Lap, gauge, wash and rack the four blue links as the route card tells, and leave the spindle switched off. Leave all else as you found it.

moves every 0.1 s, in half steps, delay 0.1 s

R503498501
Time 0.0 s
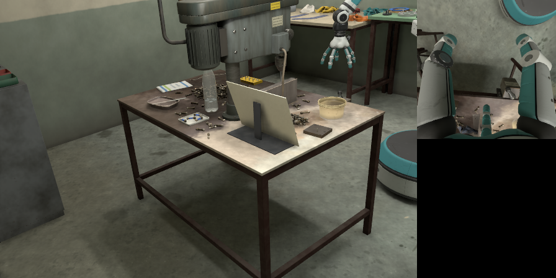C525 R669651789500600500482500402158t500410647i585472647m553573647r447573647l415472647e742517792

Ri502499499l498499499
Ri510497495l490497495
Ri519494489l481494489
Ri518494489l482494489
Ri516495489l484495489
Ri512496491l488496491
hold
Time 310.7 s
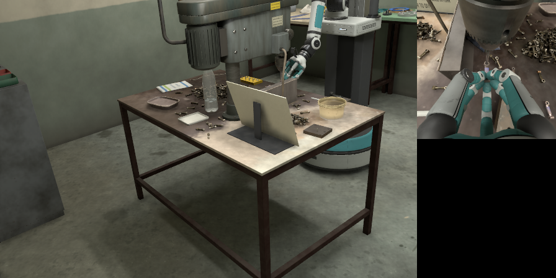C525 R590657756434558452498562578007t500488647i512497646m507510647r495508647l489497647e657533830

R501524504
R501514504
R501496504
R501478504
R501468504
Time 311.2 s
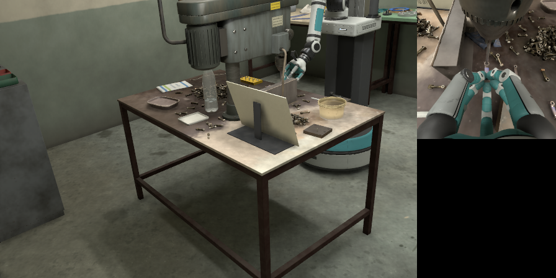C525 R590661756434558452498562578007t500488647i512497646m507510647r495508647l489497647e656536829

R501470504
R501488504
R501508504
R501524504
R501528504t500508495i486508491l514511489
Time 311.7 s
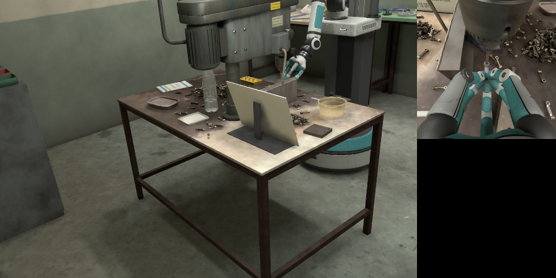C525 R590658756434558452498562578007t500488647i512497646m507510647r495508647l489497647e657533830

R501518504
R501502504
R503484503
R503470503
R501470504
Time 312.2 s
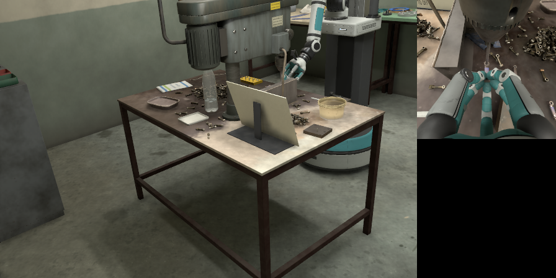C525 R590660756434558452498562578007t500488646i513497647m507510647r495508647l489497646e656535829

R501478504
R501500504
R501518504
R501526504
R501524504
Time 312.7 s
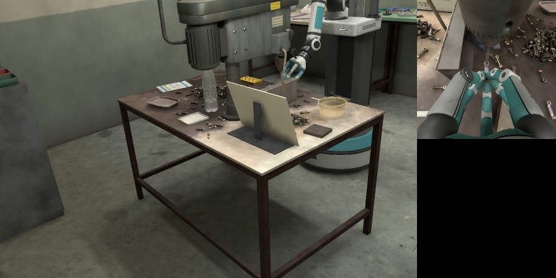C525 R590659756434558452498562578007t500488646i513497647m507510647r495508647l489497646e657534830

R503508503
R503490503
R501476504
R501470504
R501476504
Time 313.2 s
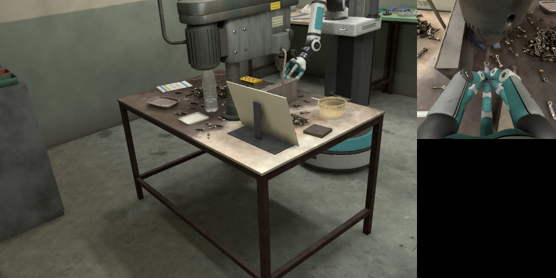C525 R590659756434558452498562578007t500488646i513497647m507510647r495508647l489497646e657534829

hold
R501510504
R501524504
R503526503
R503518503
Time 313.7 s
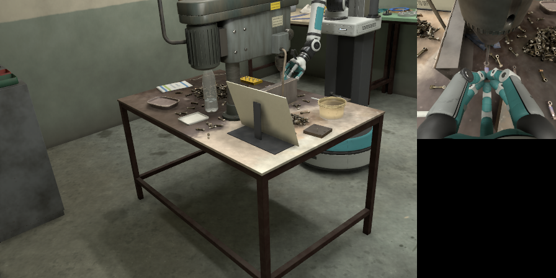C525 R590660756434558452498562578007t500488646i513497647m507510647r495508647l489497646e657534829

R501498504
R501480504
R501470504
R501470504
R501484504
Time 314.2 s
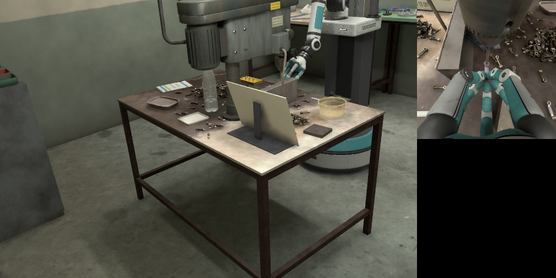C525 R590658756434558452498562578007t500488646i513497647m507510647r495508647l489497646e657534830

R503504503
R501520504
R501528504
R501532504
R501532502
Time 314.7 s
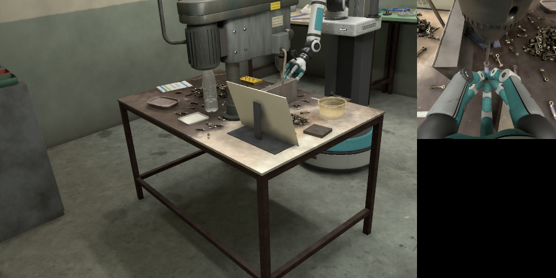C525 R590661756434558452498562578007t500488646i513497647m507510647r495508647l489497646e656535829

R504530505
R507524508
R512514511
R512504511
R508500510t500508496
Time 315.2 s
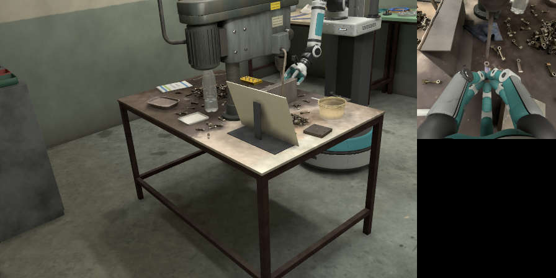C525 R591668757434558452498562578007t500488646i513497647m507510647r495508647l489497646e655540826

hold
R501498502
hold
hold
Rt500508496
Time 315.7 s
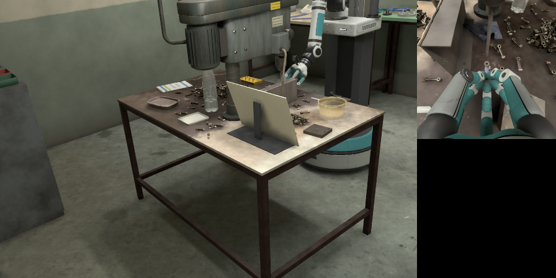C525 R592668758434558452498562578007t500488646i513497647m507510647r495508647l489497646e656540826

hold
hold
hold
hold
hold
